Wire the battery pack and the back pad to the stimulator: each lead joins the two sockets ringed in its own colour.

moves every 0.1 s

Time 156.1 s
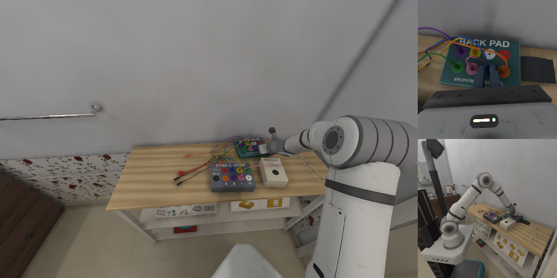C542 R573651392479570568595499530010e568543291 E546543

hold
hold
R500498498
R503490491499503502500
R506481483498506505500
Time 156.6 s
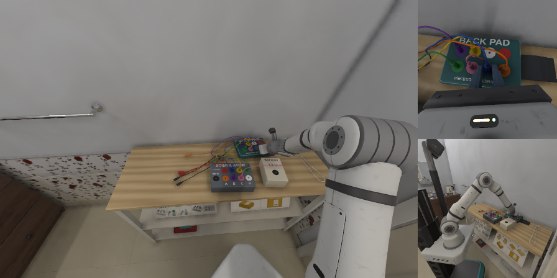C542 R574651390479571567596501529020e568542289 E546543

R509471473498510509500
R510465466497513513500
R511461462496514514500
R512461461496514514500
R512462462496514514500
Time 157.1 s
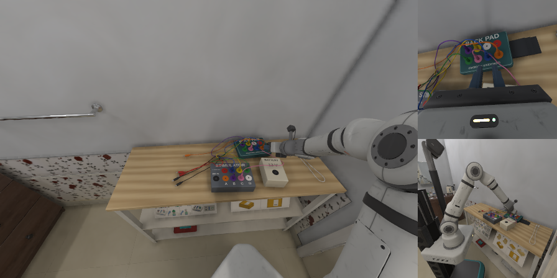C542 R579633373479570568597522506020e567528270 E546543

R512464465496514514500
R512472475496515514500
R513481486496515514500
R514489496496514514500
R514494502496514514500
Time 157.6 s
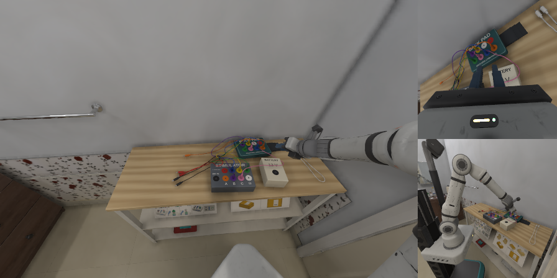C542 R585620362480569569587545480020e565522257 E546543

R514497507496514514500
R514500510496514514500
R515501512496515513500
R515502513497515513500
R515503514497514514500
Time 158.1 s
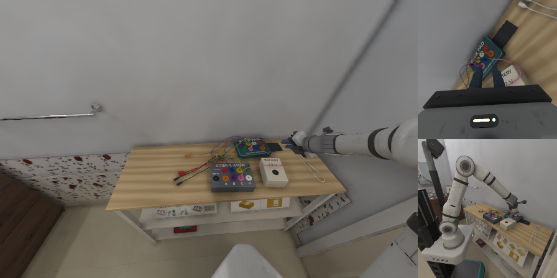C542 R593620367481569570565562456020e569524261 E546543

R515503515497514514500
R515504515496515514500
R514504515496515513500
R515504516496514513500
R515504516497514514500
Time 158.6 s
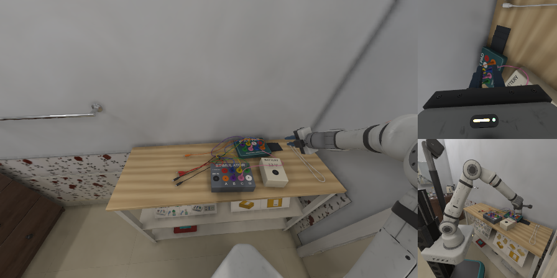C542 R601622375482569570534571438020e574529268 E546543

R515504516497515514500
R515505516497515514500
R515505516497514513500
R515505516497514513500
R515504516496515514500
